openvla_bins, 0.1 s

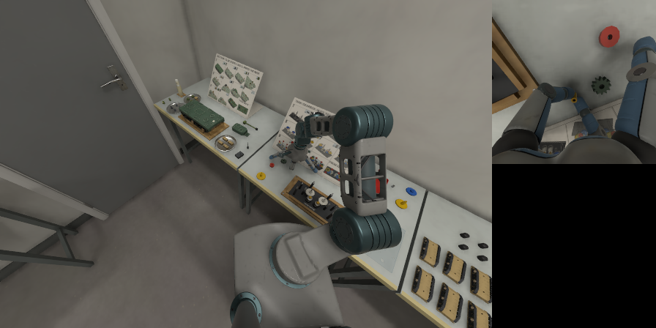R 253 7 902, 0 58 82, 37 -76 54, 6, tips 0 -12 157, 121 0 141, 0 12 157, -122 0 140. Base. Camera 757, 0 -58 -82

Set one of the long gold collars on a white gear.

129 127 123 128 128 128 0 128 128 128 126 128 129 128 128 128 129 128 129 128 128 128
